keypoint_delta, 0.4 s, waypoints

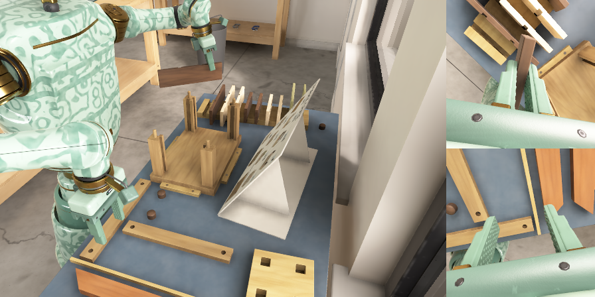R -232 527 435, 0 100 -1, -31 -1 -95, 56. L -42 456 1106, 20 98 7, 31 1 -95, 11. Base. Camera 682, 0 60 80, 100 0 0

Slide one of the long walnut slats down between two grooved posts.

R501501499499499503499500503 L481460437481500476515500456 B500500500
